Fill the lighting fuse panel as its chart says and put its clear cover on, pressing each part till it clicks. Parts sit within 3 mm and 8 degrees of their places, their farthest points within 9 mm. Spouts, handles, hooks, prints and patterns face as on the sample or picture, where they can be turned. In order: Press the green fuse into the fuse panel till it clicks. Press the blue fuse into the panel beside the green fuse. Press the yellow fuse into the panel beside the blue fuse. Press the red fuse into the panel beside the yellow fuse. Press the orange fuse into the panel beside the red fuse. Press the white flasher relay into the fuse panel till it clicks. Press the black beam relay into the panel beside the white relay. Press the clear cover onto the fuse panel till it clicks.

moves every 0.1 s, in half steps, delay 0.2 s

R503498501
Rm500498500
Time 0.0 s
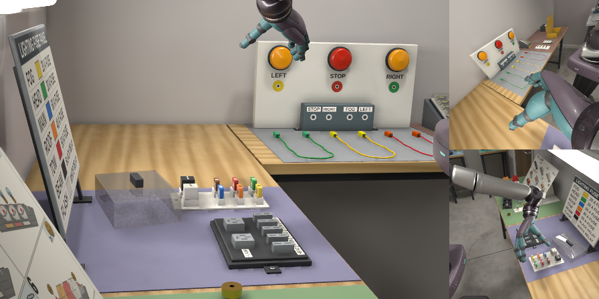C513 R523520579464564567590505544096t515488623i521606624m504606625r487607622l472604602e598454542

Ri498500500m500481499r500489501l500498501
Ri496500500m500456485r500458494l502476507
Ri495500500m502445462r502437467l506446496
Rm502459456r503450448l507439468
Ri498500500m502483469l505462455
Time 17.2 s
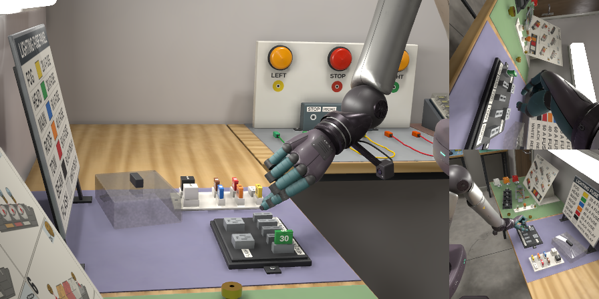C513 R519575486427568509478489403009t515530625i515563625m507544575r490540566l479539560e587461537

R469498571504552498500
R467498572502552499500e511506471
R468498574503552501500e507508473
R468498574503552501500
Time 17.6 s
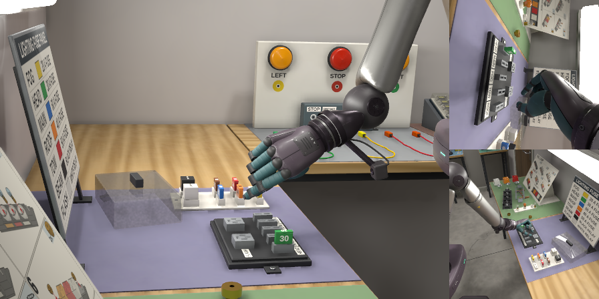C513 R514575498434568531451491413009t515530625i515563625m507544575r490540566l479539560e591461531

R467498572503554501500
R467498572504554498500
R467498572504554498500
R468498574504552498500
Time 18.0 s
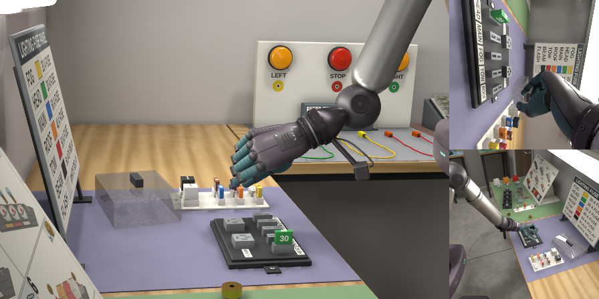C513 R508575512447567552426492434009t515530625i515563625m507544575r490540566l479539560e592463525

R467500572502552499500
R468504569502552499500
R470510564502550499500
R479520547502542499500
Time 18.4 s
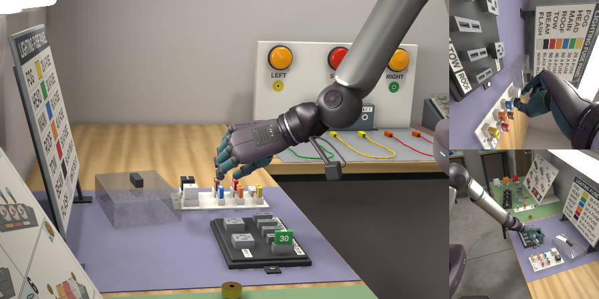C513 R504575523463567564411494455009t515530625i515563625m507544575r490540566l479539560e590465523

R488526527502534499500
R497524512
hold
hold
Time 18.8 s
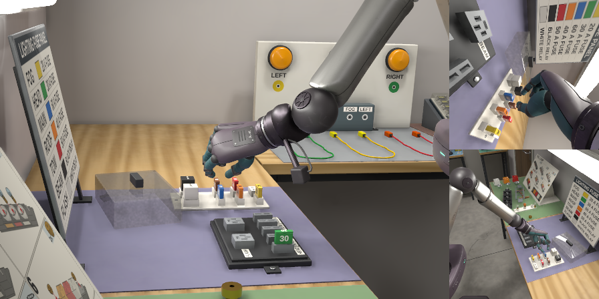C513 R500578531480567572403495478009t515530625i515563625m507544575r490540566l479539560e585470521

hold
hold
R503512501501500502500
R503524501t500506500i500496500
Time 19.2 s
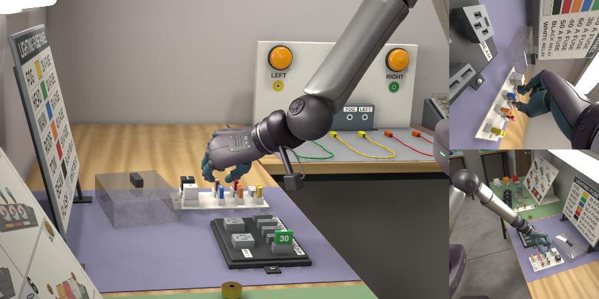C513 R500580532484566573402495482009t515530625i515563625m507544575r490540566l479539560e583472520

R503532501
R503530501t500506500i500495500
R503520501t500505500i501495500
R503510501t500505500i501495500
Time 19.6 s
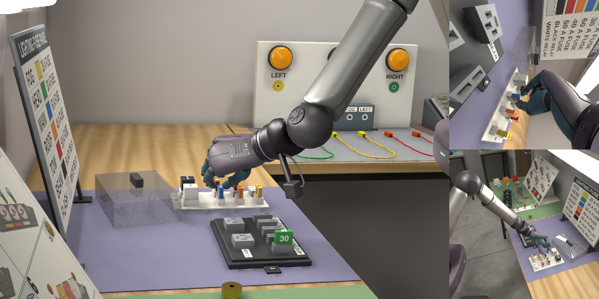C513 R500584532483566573402495482001t515536625i516559625m507544575r490540566l479539560e582475518

Rt501500500i500495500
Rt501504499i500497499
Rt502508497i501493497m500500497r500501498l500500498
Rt502510497r500500497
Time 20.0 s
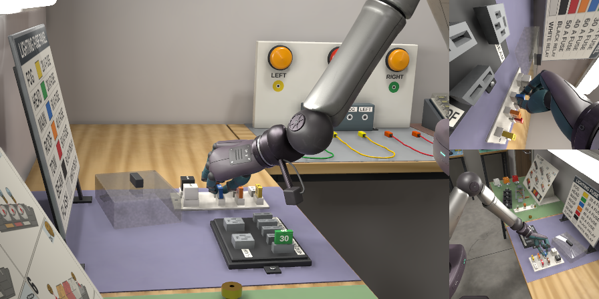C513 R500585532483566573402495482000t514536625i516556626m507544575r490540566l479539560e581476518

R503494501t502510497i501493498m500500497r500500497l501500497
R503482501m500500497r500500497
R503462501498494501500m500500497r500500497l501500498
R503444503498484501500t502508498i501492497m500500497r500500497l500500498
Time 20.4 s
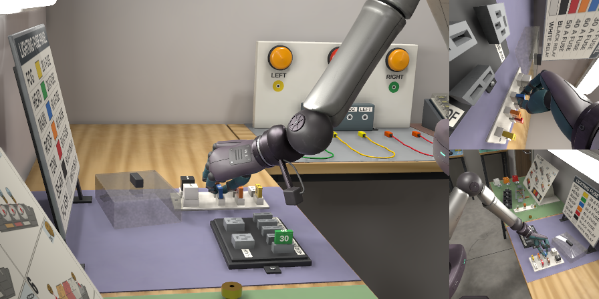C513 R500585531483566573402495482000t514538624i516556626m507544571r490540563l479539557e581476518

R509438496500470500500
R517444484500460500500m500500497r500501498l500501498
R526458466500454500500
R533476452500452500500
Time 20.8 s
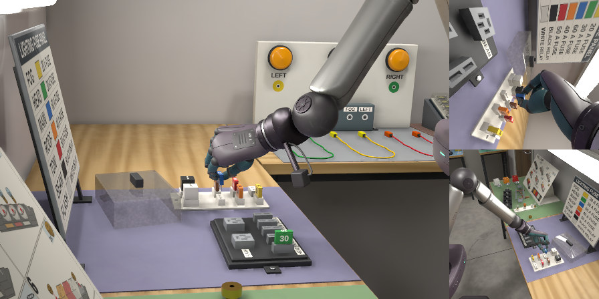C513 R500576531474566570405494470000t514538625i516556625m507544568r490540560l479540554e587468522

R537490442500450500500m500501498r500501498l500501499
R539496436498450501500
R538498434498450501500
R539498436498450501500
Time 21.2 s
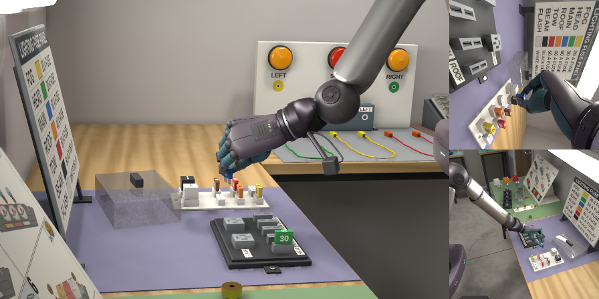C513 R505574521456566561417494445000t514538625i516556625m507545565r490541558l479541553e592463525

R539500436500450500500
R539500436500448500500
R538500434500448500500
R537498435497448499500
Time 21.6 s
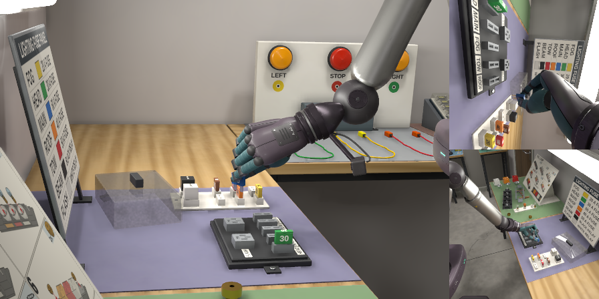C513 R510573510440566546435494424000t514538625i516556625m507545565r490542558l478541553e593460529

R537498437497450499500
R536498438498450501500
R536498438498450501500
R535498436498450501500
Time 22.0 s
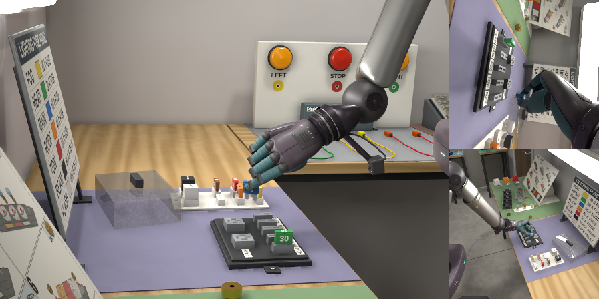C513 R515574499430566527459494409000t514538625i516556625m507545565r490542558l478541553e592459534

R535498436500448500500
R535498436500448500500
R533502441500448500500
R529510447498450501500
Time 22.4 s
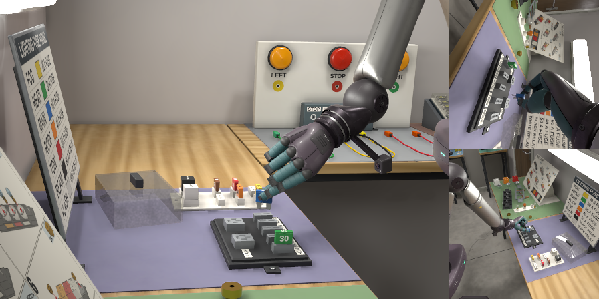C513 R520573487425566507486494401000t514538625i516556625m507545565r490542558l478541553e589459539

R522522461498456501500
R514530478498464501500
R507530492499474498500
hold
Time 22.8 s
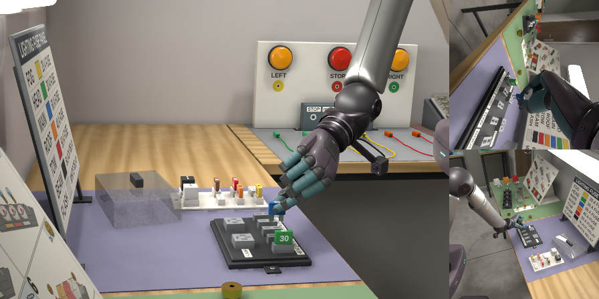C513 R524576480425566489509493401000t514538625i516556625m507545565r490542558l478541553e584462543

hold
hold
hold
hold
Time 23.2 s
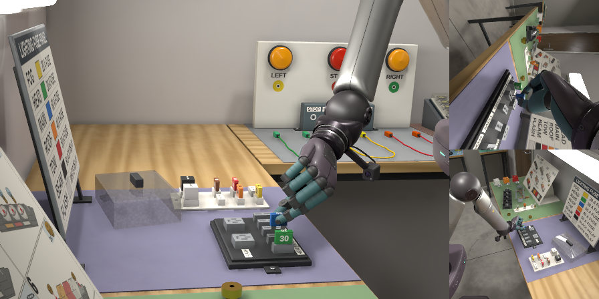C513 R524579479427566483517493402000t514538625i516556625m507545565r490542558l478541553e579465546

R501502502496498502500
R501506502494496501500
R501510502
R502512504
R503510501
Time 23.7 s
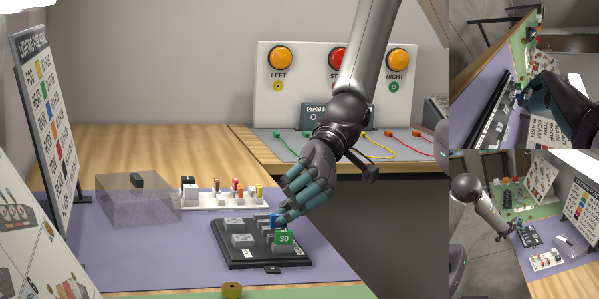C513 R524580479427566480519491402000t514538625i516556625m507545565r490542558l478541553e577466547

hold
hold
hold
R501504506497500499500t504512496i502489496r499501500
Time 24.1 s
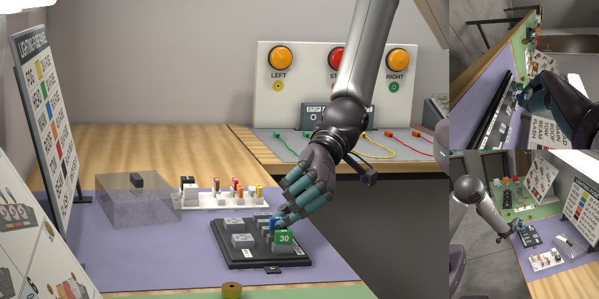C513 R524581478427566479519490402000t514538625i516556625m507545565r490542558l478541553e576467547

R500508511495500498500t505522491i504479491m500499501r499501501
R500514511t507533483i507468483m500499500r500501500
R502522510t507535481i508466480m500500499l500500499
R501526508t507534482i508465480r500501498
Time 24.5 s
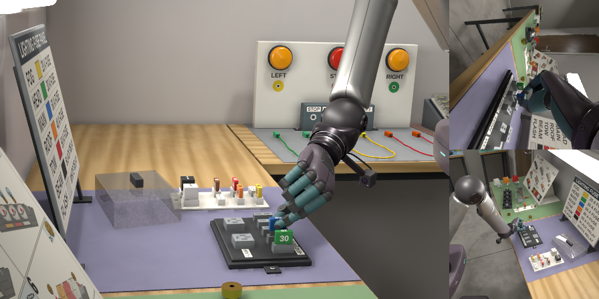C513 R524581479428565478519489403000t514540624i516556625m507544565r490542558l478541553e575468547

R501528508t507533483m500501498
R501524508
Rt507533482l500501499
hold
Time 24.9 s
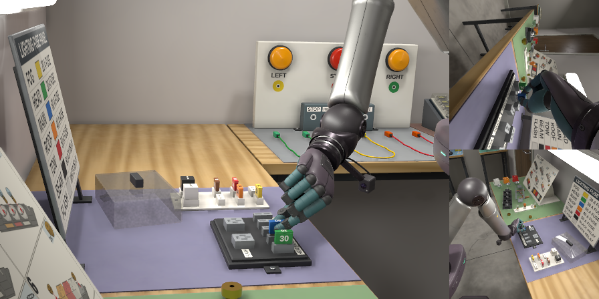C513 R524583479427565477520487403000t512542623i516557626m507545564r490543556l478541552e573470547

hold
hold
R502504504
R503494501
R503492501
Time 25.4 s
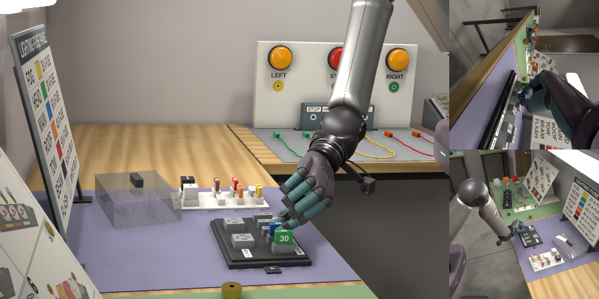C513 R524584479427565477519487403000t512542623i516557626m507545563r490543556l478542551e573471547

R503494501
hold
hold
hold
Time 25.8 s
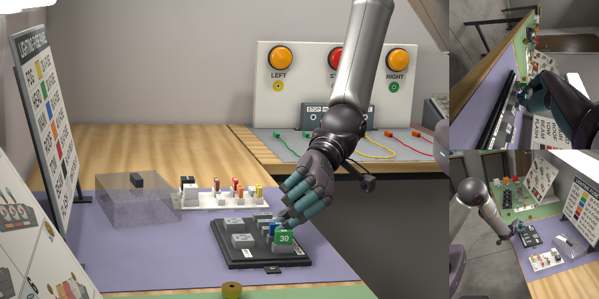C513 R524583479428566478519488403000t513541624i516557626m507545563r490543556l478542551e574470547

Rt504526488i505473487
Rt501509497i502490497
R503498501t500499500i500501500
Rt500497500i499503500
Rt500496500i499505500
Rt501492500i499507499m500498503r500498503l501498502
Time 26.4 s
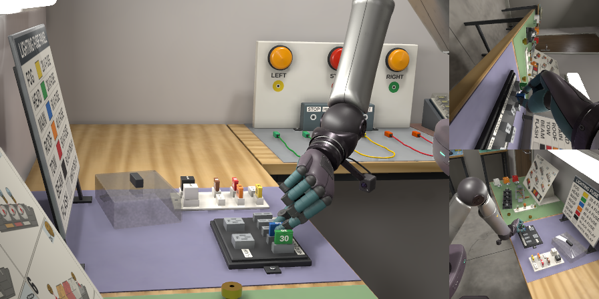C513 R524583479428566478519488403000t514540624i516558626m507545563r490543556l478542551e574469547

Rt501492500i499504500m500499504r500499503l500499503
Rt501495500m500500506r500498507l500499504
Rm500500504r500500504l500499503
Ri500499500m500498505r500500504l501498504
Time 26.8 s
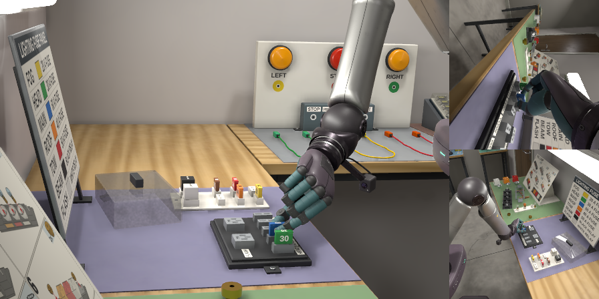C513 R524583479428566478519488403008t514531624i515564626m507544566r490542559l478541553e574469547

Rm499498504r500500502
R502496504r500500502l501499503
R502494504m500501502r500500502
R502486504r500499501
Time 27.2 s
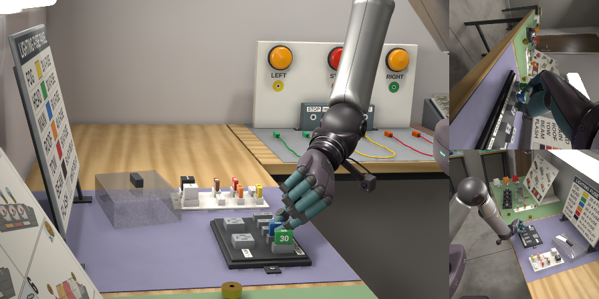C513 R524583479428566478519488403008t514530624i515563626m507542572r490541564l479539557e574469547

R503476501r500499501
R503468501m500501501
R503468501l500501501
R503476501
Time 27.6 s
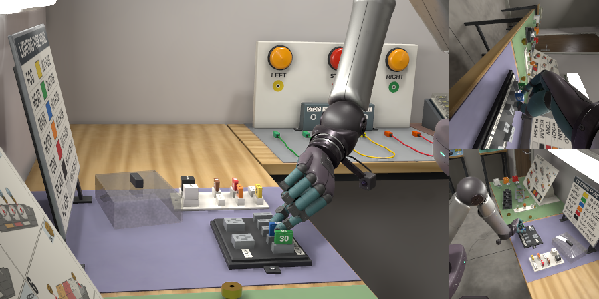C513 R524582479428566478519488403008t515530624i515563626m507543573r490540565l479539559e575468548

hold
hold
hold
hold
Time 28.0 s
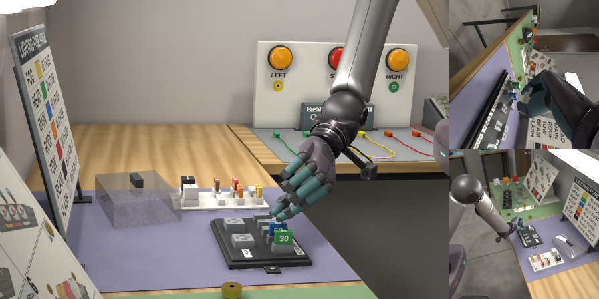C513 R524578479428566478519488403008t515530624i515563626m507544574r490540566l479539560e577466549

R502490504500508500500i500501499
R500484511500516500500
R501482526500530500500i500501500
R499486542500540500500
R497492556502548499500
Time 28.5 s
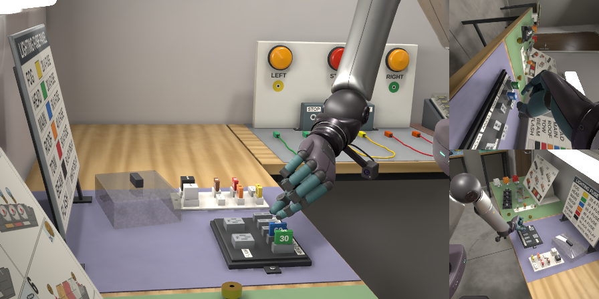C513 R524576480427566481514488402009t515530624i515563625m507544574r490540566l479539560e580464547

R496496563502550499500
R495498566502552499500
R495498566502552499500
R495498566504554498500
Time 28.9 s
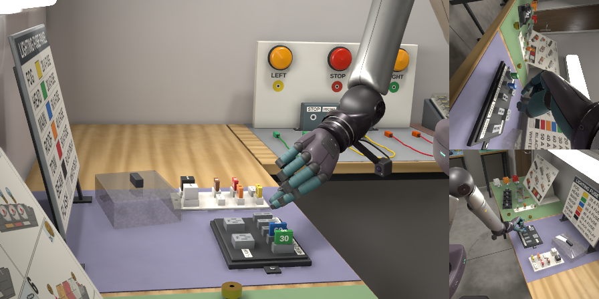C513 R523575488425566498492488401009t515530624i515564625m507544574r490540566l479539560e585461543

R495498566502554499500
R495498566501552497500
R493500567501552497500
R490498566502552499500
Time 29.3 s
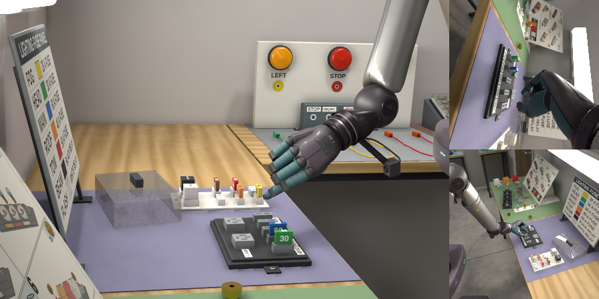C513 R522575500429567523461490409009t515530624i515564625m507544574r490540566l479539560e591459537

R492498565504554498500
R492498565504554498500e511502480
R493498567503552497500e505504482
R492498569501552497500e502504486
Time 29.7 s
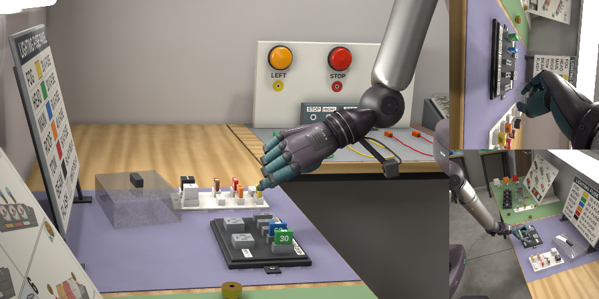C513 R521575510438568540439491421009t515530624i515564625m507544574r490540566l479539560e593458533

R491498568502552499500e499506483
R491500568502552499500
R491500568502552499500
R489504564502552499500
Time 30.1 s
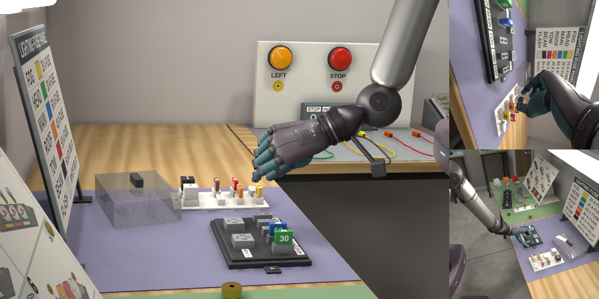C513 R520575521453568557419492442009t515530624i515564625m507544574r490540566l479539560e594459531

R491510557502550499500
R494520540501544497500
R497526523501534497500
R500520509502520499500
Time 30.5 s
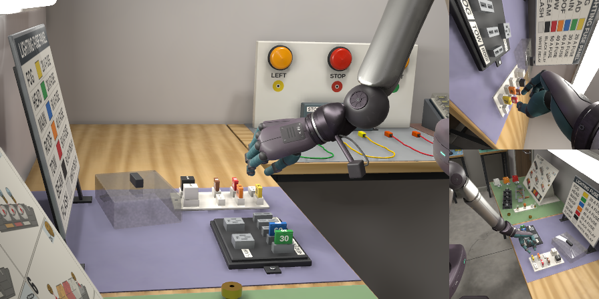C513 R519576532472568568406493468009t515530624i515564625m507544574r490540566l479539560e592461529

hold
R503504501
hold
hold
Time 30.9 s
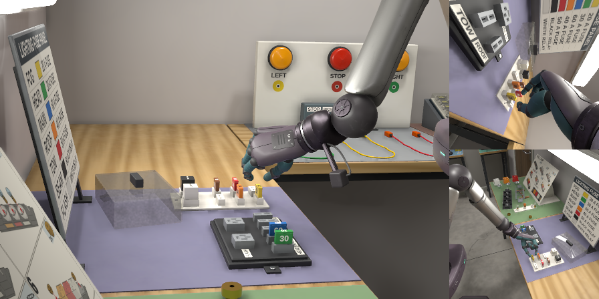C513 R519580535483567572402495482009t515530624i515564625m507544574r490540566l479539560e588465526

hold
R501512502
R501526502t500504500i500495500
R501534502
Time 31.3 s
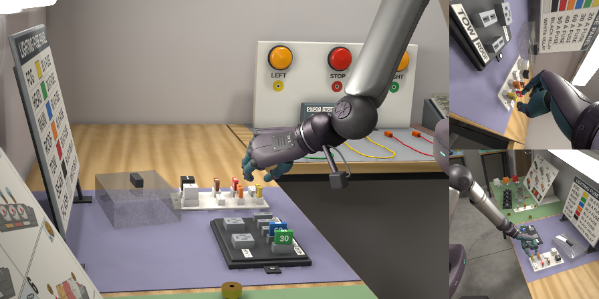C513 R519580535483567572402494482009t515530624i515564625m507544574r490540566l479539560e588465526

R503532501t501504500i501494500
R503520501t501504500i501494500
Rt500504500i501494500
Rt500504500i501494500
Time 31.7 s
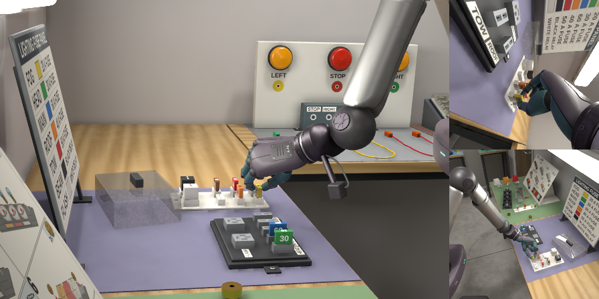C513 R519585535483567572402494482001t515535624i516558626m507544574r490540566l479539560e585469524

Rt500501500i500497499
Rt501505498i501493497m500500498r500500499l500500498
Rt501507497i501492496m500500497r500500497
R502494504t502509497i501495497m500500497l501500497
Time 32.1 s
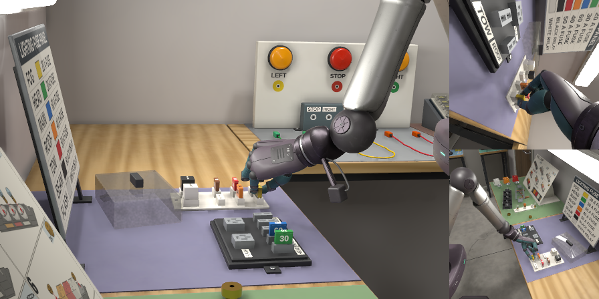C513 R518586535483567572402494482000t515535625i516553626m507544574r490540566l479539559e585469523

R503482503m500500497r500500497
R503464503500494500500t501507498m500500497r500500497l501500498
R503448503500484500500m500500497r500500497l500500498
R505442498500472500500
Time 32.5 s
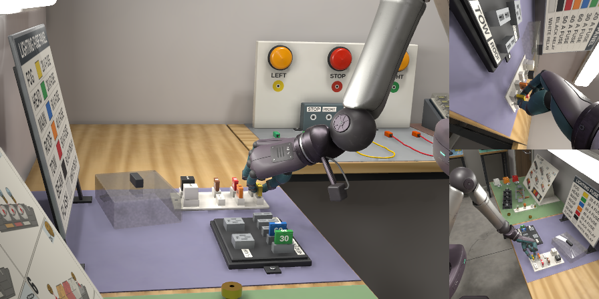C513 R519584535483567572402494482000t515536624i516555625m507544570r490540562l479539557e585469524

R508444490498460501500m500500497r500501497l500500498
R511456475498454501500
R512472459498450501500
R512486449500450500500m500500498r499501499l500501499
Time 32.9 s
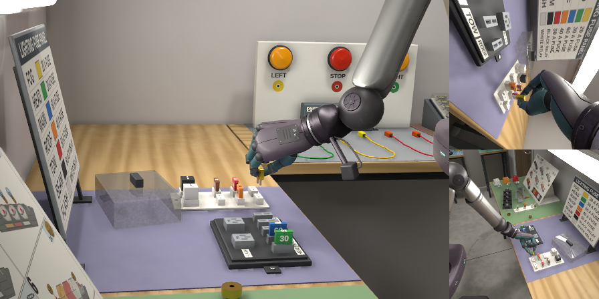C513 R519575533469567567407494464000t515536624i516555625m507544566r490541559l479540554e593460531

R513496441500450500500
R512498440500450500500
R512500440498450501500
R512498440498450501500
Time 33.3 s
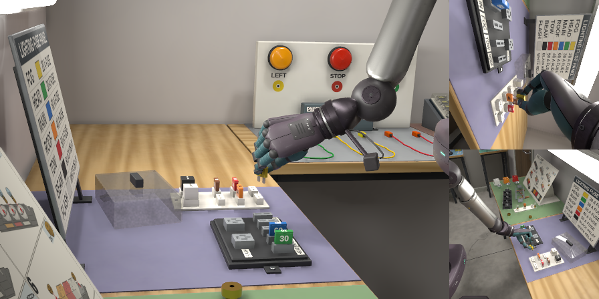C513 R520573524452567556421494439000t515536624i516555625m507544565r490541558l478541553e595457533

R512498440498450501500
R512498440500450500500
R510498440500448500500
R510498440498448501500
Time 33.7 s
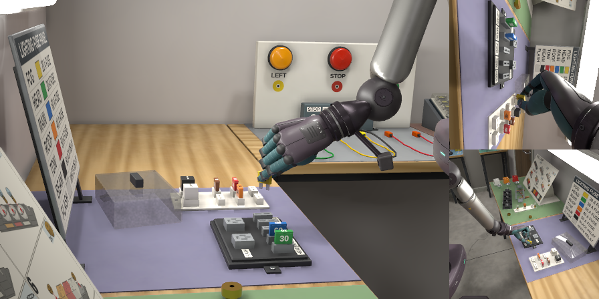C513 R521573513438567541440494420000t515536624i516555625m507544565r490542558l478541553e595457536

R511500442498448501500
R510500440498450501500
R509498441498450501500
R509498441500450500500
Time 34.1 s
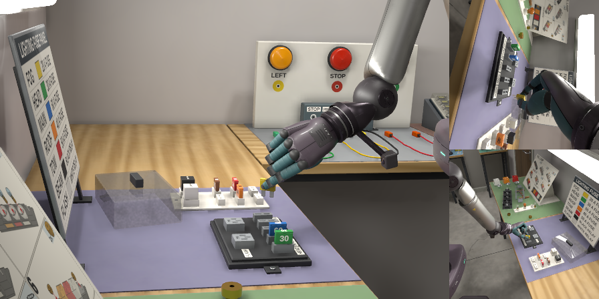C513 R521574504430567524462494408000t515536624i516555625m507544565r490542558l478541553e593457540

R509498441500448500500
R508504446500448500500
R505512454498450501500
R503522468498456501500
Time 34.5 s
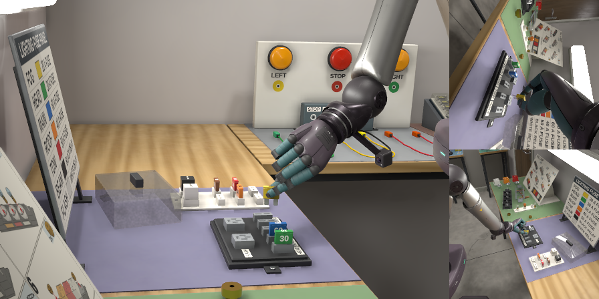C513 R522574492426567501493494400000t515536624i516555625m507544565r490542558l478541553e587459547

R503530483497464499500
R502528495500474500500
hold
hold
